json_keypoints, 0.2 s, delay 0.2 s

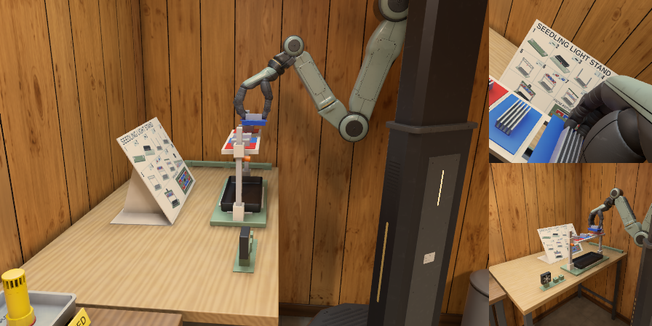R 268 400 306, -8 6 -100, 42 90 2, 51, tips 20 21 149, 27 91 150, 5 91 150, -17 85 146. Base. Camera -894 966 489, 88 -40 -27, -41 -91 1
{"arm": {"points": [276.9, 392.1, 425.8, 252.7, 367.4, 305.5, 283.0, 431.9, 307.3], "thumb": [20.2, 20.6, 148.5], "index": [27.5, 90.7, 150.0], "middle": [5.0, 91.1, 149.8], "ring": [-16.5, 84.7, 145.7]}, "base": [0.0, 0.0, 0.000]}

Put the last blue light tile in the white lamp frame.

{"arm": {"points": [268.0, 430.5, 399.8, 256.1, 405.0, 279.8, 282.9, 454.5, 279.8], "thumb": [21.0, 33.7, 146.6], "index": [27.3, 82.3, 148.9], "middle": [5.1, 86.0, 148.7], "ring": [-16.6, 84.6, 145.7]}}
